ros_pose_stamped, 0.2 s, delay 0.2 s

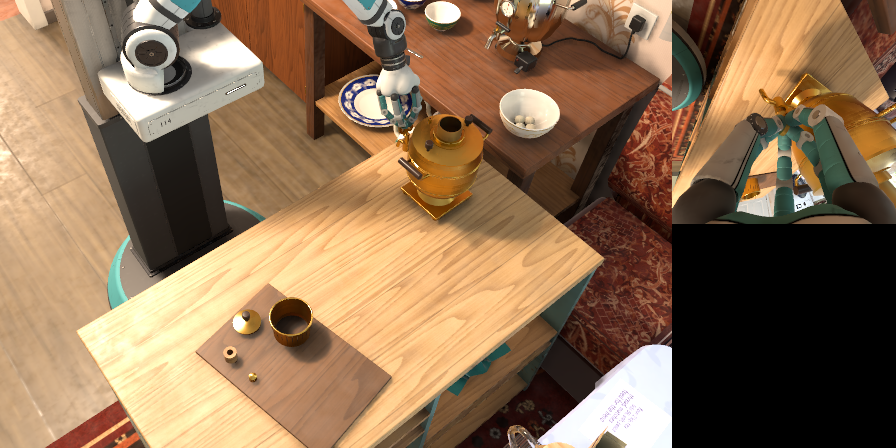R 377 473 151, 39 1 -92, 88 -30 37, 4, tips 0 -8 147, 15 -5 145, 5 7 146, -7 11 146, -11 -5 145. Base. Camera 1251 -443 1373, -47 38 -80, 61 79 2
pose: {position: {x: 0.3774, y: 0.4733, z: 0.1510}, orientation: {x: 0.788, y: 0.582, z: 0.163, w: 0.114}}
gripper: {position: 0.0036}
thumb: {thumb_x: 0.0000, thumb_y: -0.0082, thumb_z: 0.1467}
index: {index_x: 0.0153, index_y: -0.0046, index_z: 0.1448}
middle: {middle_x: 0.0052, middle_y: 0.0069, middle_z: 0.1461}
ring: {ring_x: -0.0067, ring_y: 0.0106, ring_z: 0.1461}
little: {little_x: -0.0111, little_y: -0.0047, little_z: 0.1455}
base: {forward: 0.0000, left: 0.0000, turn_left: 0.000}

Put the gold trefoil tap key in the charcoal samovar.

pose: {position: {x: 0.3900, y: 0.4704, z: 0.1412}, orientation: {x: 0.788, y: 0.583, z: 0.163, w: 0.114}}
gripper: {position: 0.0000}
thumb: {thumb_x: -0.0020, thumb_y: 0.0038, thumb_z: 0.1396}
index: {index_x: 0.0131, index_y: -0.0047, index_z: 0.1440}
middle: {middle_x: -0.0028, middle_y: -0.0041, middle_z: 0.1376}
ring: {ring_x: -0.0048, ring_y: -0.0023, ring_z: 0.1399}
little: {little_x: 0.0038, little_y: 0.0033, little_z: 0.1346}
base: {forward: -0.0001, left: 0.0000, turn_left: 0.000}
